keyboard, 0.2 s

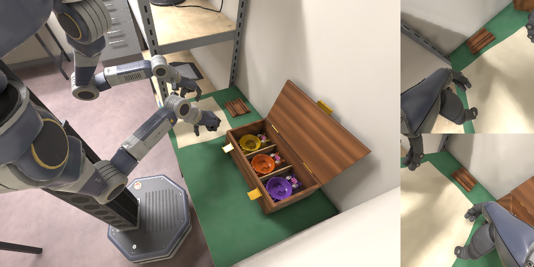R 8 615 496, 1 100 0, 87 0 50, 66, tips 15 6 124, 24 88 125, 6 88 125, -10 40 66, -21 39 60. L -62 614 687, 0 100 0, -92 0 -39, 45, tips 15 -17 124, 24 -77 125, 6 -77 126, -10 -40 66, -22 -40 59. Base. Camera 656, -2 79 61, 100 3 0

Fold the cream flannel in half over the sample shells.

R> f10 x9 thumb 0 3 0 index 0 -1 0 middle 0 -3 0 L> f10
